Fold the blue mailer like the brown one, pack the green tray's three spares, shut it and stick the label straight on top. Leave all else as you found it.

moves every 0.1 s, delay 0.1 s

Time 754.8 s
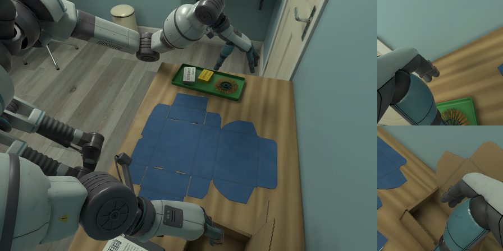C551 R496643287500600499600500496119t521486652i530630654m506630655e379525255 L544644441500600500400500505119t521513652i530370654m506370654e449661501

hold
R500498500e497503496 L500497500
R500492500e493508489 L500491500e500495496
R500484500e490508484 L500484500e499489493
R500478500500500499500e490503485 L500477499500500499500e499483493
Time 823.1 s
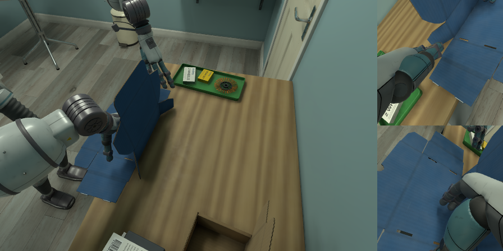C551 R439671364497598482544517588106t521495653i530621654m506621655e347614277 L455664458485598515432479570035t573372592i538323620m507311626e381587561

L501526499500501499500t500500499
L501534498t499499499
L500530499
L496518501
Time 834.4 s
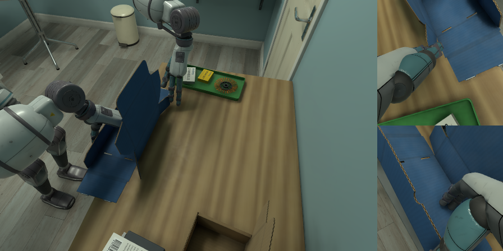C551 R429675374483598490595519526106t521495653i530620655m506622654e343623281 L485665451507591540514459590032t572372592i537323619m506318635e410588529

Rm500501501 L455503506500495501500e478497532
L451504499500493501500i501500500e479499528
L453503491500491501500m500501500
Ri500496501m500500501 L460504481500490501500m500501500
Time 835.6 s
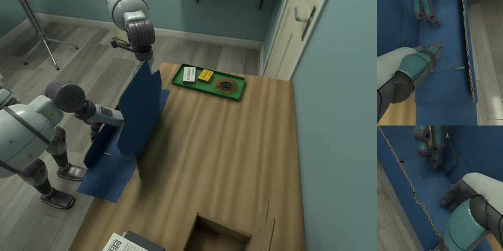C551 R429675374483598490595519526106t521495653i530620654m506622654e343623281 L452668431492591540482459590034t572372592i538322619m508314630e406593533

L502501500500500500500m498495492
Lm498495491
Rm500497501
Lm497496491
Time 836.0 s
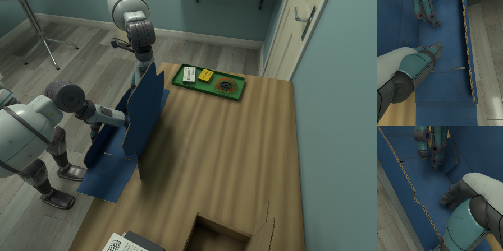C551 R429675374483598490595519526106t521495653i530620655m506623654e343623281 L452668431492591540482460590035t572372592i538322619m508312626e406593533

Ri501499500 Lm497499495
Rm500497501 L500499504500500500500m496497495
Ri501500500 L497497513500502500500m496496495
Rm500496501 L500494525500505500500m497497498
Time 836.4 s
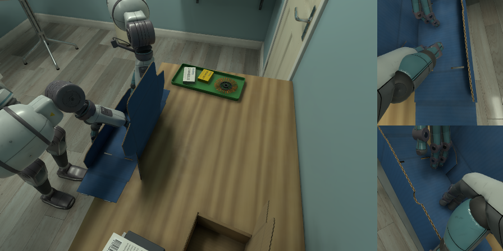C551 R429675373483598490595519526106t521495653i530620655m506622654e343623281 L452668433493591540484459590036t572372592i538322619m505309620e405592535

L508493535500509500500m499499500
L514491541500510500500
Ri500501500 L516489545500510501500m501502504
Rt500500501 L513490536500507501500m502503505
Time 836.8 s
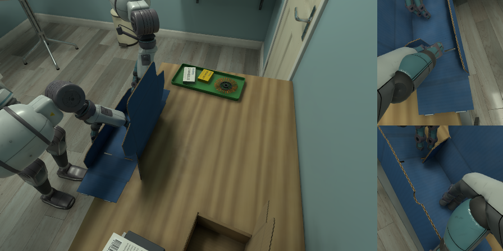C551 R429675374483598490595519526106t521495653i530620655m506622654e343623281 L456664450498591540496460591036t572372592i538322619m504308621e399588545

Rm500495501 L507495518m502503505e495492509
Lm501502504
Rt500501500m500497500 L501502499501500500500m500500502
Rt500507501i500496501 Lm500499500
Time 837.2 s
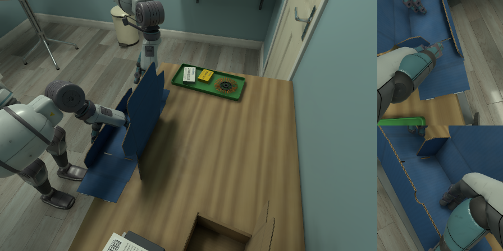C551 R429675374483598490595519527107t521494654i530620655m506622654e343623281 L458662454499591540499460591035t572372592i538322619m506311626e397586547

Rt500514502i500491501m500495500
Rt500515502i500489501
R498511498498501505500t500507501i500492501m500499500 L500503513500501500500
R498511499498503505500t500501499m500499500 L497506534500502500500
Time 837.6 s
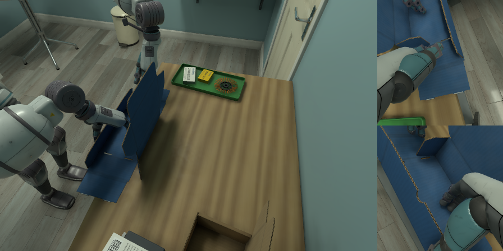C551 R429675374483598491595519526092t521506656i530619655m506618654e343623281 L457663456500591541499459591036t572372592i538322619m506310626e397585548

Rt500497499i500494501 L486507543500503500500
R497510499497502506500t500496499i500495500 L470506538500503500500
L458503528500503500500e467487531
Rt500497499 L452502521500502501500e468485528
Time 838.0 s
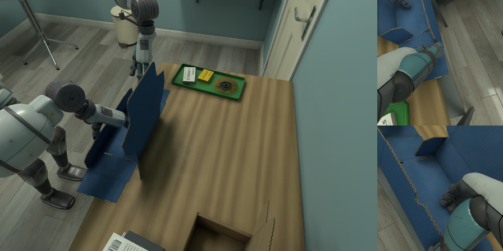C551 R429675374482598491595519524096t521502654i529620654m506617654e343624282 L446665472502591540503460591036t572372592i538322619m506310626e384581561

L452501512500501501500e472487523
Ri500495501 L454502503500501501500
Ri500494501 L464502488
R498510498 L478501471
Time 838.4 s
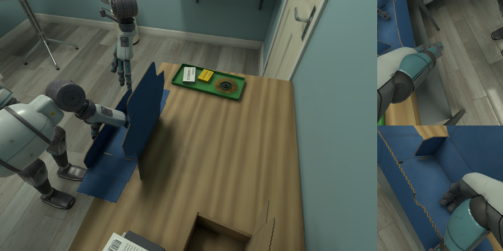C551 R429675374482598491595520524099t522500653i529620654m506617654e344624282 L427665474503591540505460591036t572372592i538322619m506310626e374578568

L491500471
L498501484
hold
Ri500495501
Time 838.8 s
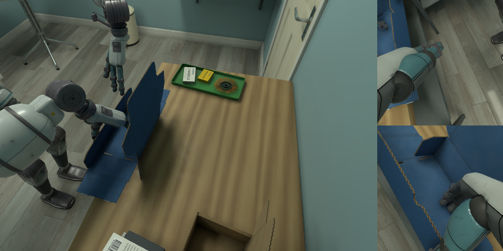C551 R429675374482598491595519524098t522499653i530620654m506617654e344624282 L424665466502591541505459591036t572372592i538322619m506310626e378580565

hold
Rt499500500
hold
L502501499
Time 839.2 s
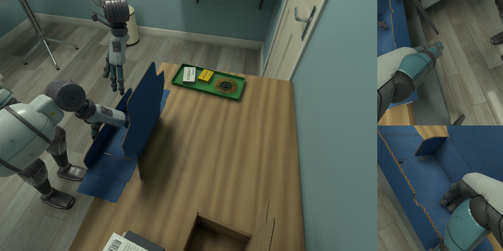C551 R429675374482598491595519524099t522499653i530620653m506617654e344624282 L424665466502591540505460591036t572372592i538322619m506310626e378580565

hold
hold
L505501499
R497510498498502505500 L522501494
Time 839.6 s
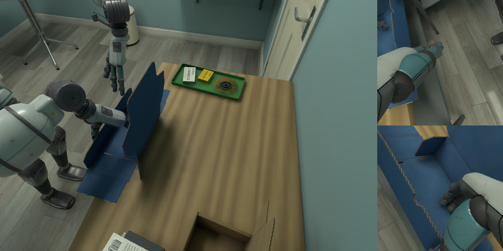C551 R429675374482598491595520524099t522499653i530620653m506617654e344624282 L425665466502592540505460591036t572372592i538322619m506310626e378581565

R498510499498503505500 L541501488e524507480
L549501481e531508474
L546501477m500499499
L530501471m498499498
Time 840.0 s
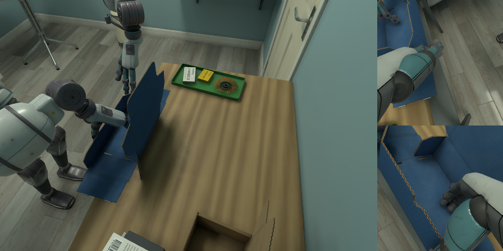C551 R429675374482598491596519521099t521499653i530619654m506617654e344625282 L443665459501591540506460591035t572372592i538322619m509311627e390584555

L514499464500500499500m496498497
L499500459m496498497
Rt500501500 L491501458
L485501463
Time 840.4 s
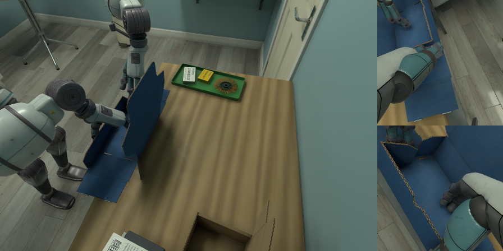C551 R429675374482598491596519521099t521498653i529620654m506617654e344625283 L444665443502591541505459591035t572372592i537324621m505310625e399589544

L483501472m501500500e509504487
L484500484
L487500493m501501501
L492501498i501499499
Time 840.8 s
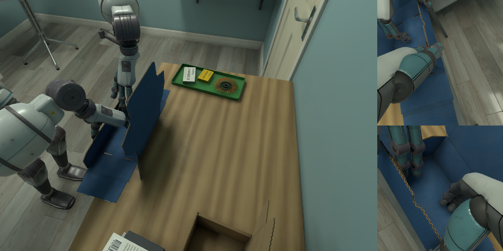C551 R429675374482598491596519521100t522497653i530619654m506617654e344624283 L438665435502591541505459591035t572372592i536323620m506310625e401590541

R498510498
Li504499498
hold
Li504498498
Li504499499
Li505499499
L502501501
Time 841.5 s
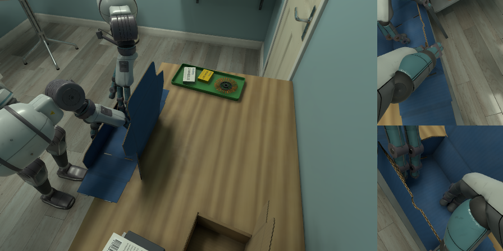C551 R429675374482598491596519521101t522496653i529619654m506617654e344625282 L437665435502591540504460591035t572372592i536323620m506311626e401591541

L511501510
L519501520i504499499
L520500530500499500500
L515499537500496500500
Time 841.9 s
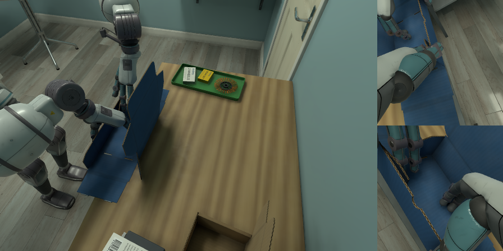C551 R429675374482598491596519521100t522497653i530619654m506617654e344625282 L442665440502591540505460591036t572372592i540321618m506311626e398589544

L508497543500492500500i499501501
L501496545499489500500i497501501e473483533
L491500544494488499500i497501501
L483506542488488498500
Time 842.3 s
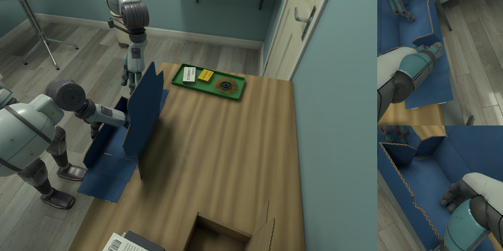C551 R429675374482598492596519521100t521498653i530619654m506617654e344625282 L444664458497592539493461592035t572372592i539322619m506311626e386583558

L477512540485488498500
L475515536485488497500
L472521530486487496500
L470525525487486496500
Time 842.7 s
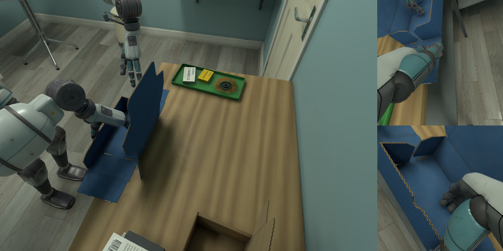C551 R429675374482598491596519521099t521498653i529619654m506617654e344625282 L433669473496598518474482595035t572372592i538323619m506311626e363575575

L468527523488486496500
L469525521489487496500
L481516513493492498500
L493507504
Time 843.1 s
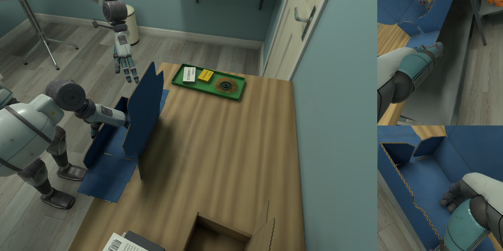C551 R429675374482598491596519521099t521498653i529619654m506617654e344625282 L420679482500600501455499590035t572372592i538323619m506311626e349566581

hold
hold
hold
L498521498500498500500
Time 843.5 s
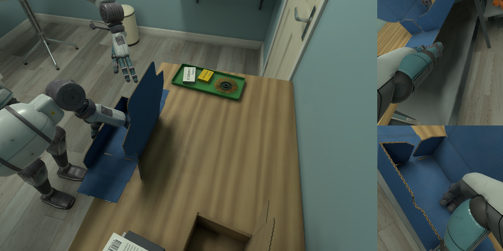C551 R429675374482598491596519521099t521498653i530619654m506617654e344625282 L420680482500600500455500589035t572372592i538323619m506311626e349566581

L497541496500496500500
L502544491500496500500
L511532487500496500500
L520517482
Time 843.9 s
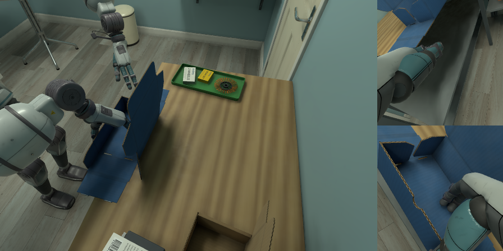C551 R429675374482598491596519521099t521498653i529619654m506617654e344625282 L420694480499600500451500587035t572372592i538323619m506311626e355576578

L526502481e520514489
L522483491500503499500
L516467502500507499500
L517457506500512500500
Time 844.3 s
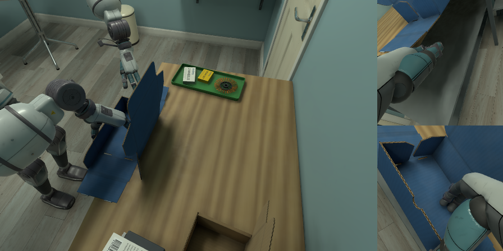C551 R429675374482598491596519521099t522498653i530618654m506617654e344625282 L429692475500600500452500588035t572372592i538323619m506311626e359577576

L522453500500516500500
L525453491500519501500
L525457483500521501500m500499500
L524462476499522501500
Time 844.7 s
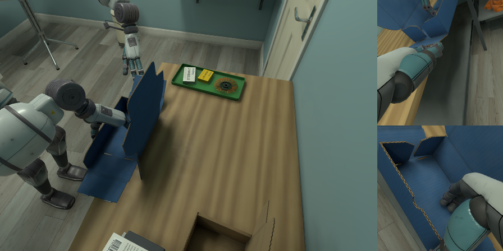C551 R429675374482598491596520521099t522498653i529619654m506617654e344625283 L437672474500600500475500597035t572372592i538323620m506311626e364575575

L523468471500521501500i500499499
L521475466500520501500
L520481462500520501500i500499499m500503503e540513471
L520487460500519500500m500503503e542513467
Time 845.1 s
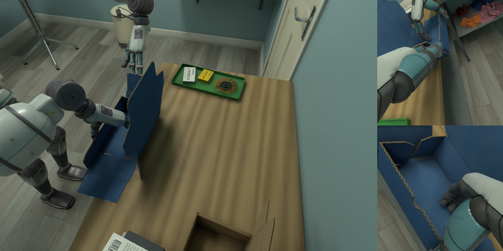C551 R429675375482598491596519521099t522498653i529619654m506617654e344625283 L446659462500600500505500600035t572372592i538322619m506311628e378581565

L518492461500517500500m500502501e539513466
L511498474500511501500m500498497
Lm500496495
Lm500494492
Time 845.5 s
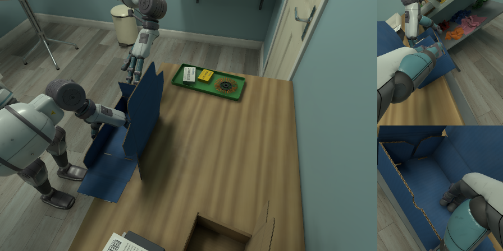C551 R429675374482598491596519521099t522498653i530619654m506617654e344624283 L452656449499600500526500597034t572372592i538322619m507314630e389584555

Lm500495493
hold
Lm500496495
Lt504502501i499503503m500501502
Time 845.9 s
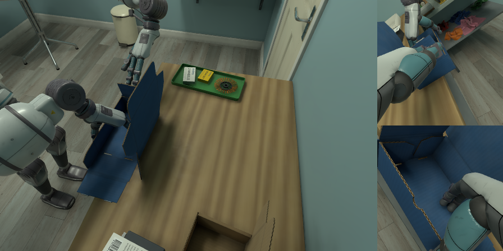C551 R429675374482598491596519521099t521498653i529619654m506617654e344624283 L452656449500600500525500597036t572372592i538322619m507310623e389584555

Lt522522514i497513514m500508510
Lt526556536i495527524m499524521
Lt500590554i494536527m499546527
Lt448607549i495534520m499542518
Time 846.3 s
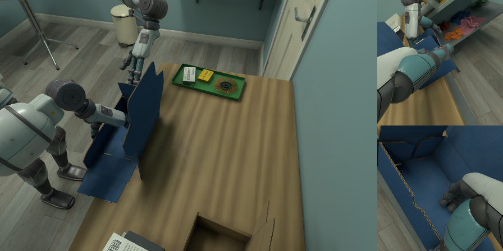C551 R429675374482598491596519521099t521498653i529619654m506617654e344624283 L452656449500600500525501597054t598408616i534342638m506327640e389584556

Lt426588525m500524508
Lt449548505i499510504m500515503
Lt474522496m500515502
Lt490508497m500514501
